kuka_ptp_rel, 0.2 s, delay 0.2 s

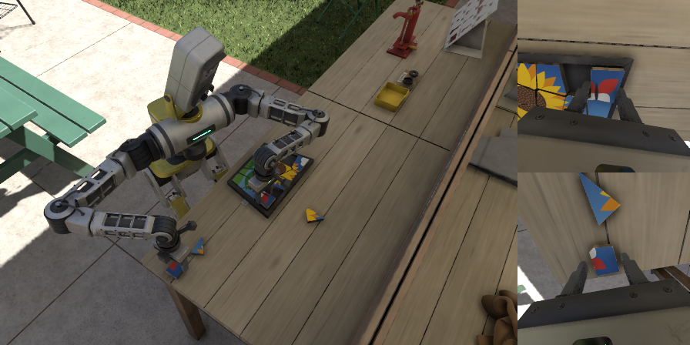R joints 111 70 -111 120 -85 86 -59, 369 -297 39, 0 0 -100, 96 29 0, 60. L joints 84 33 -79 119 90 -99 -89, 351 86 50, 0 0 -100, 9 -100 0, 47. Torso joints 259. Base. Camera 965 -438 1173, -49 40 -78, 63 77 0

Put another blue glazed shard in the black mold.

R: PTP_REL {A1 -0.56, A2 0.03, A3 -0.22, A4 -0.01, A5 -0.54, A6 -0.56, A7 -0.01}
L: PTP_REL {A1 -0.31, A2 -0.31, A3 -0.33, A4 -0.25, A5 -0.52, A6 0.29, A7 0.02}
L: GRIP(38.9)
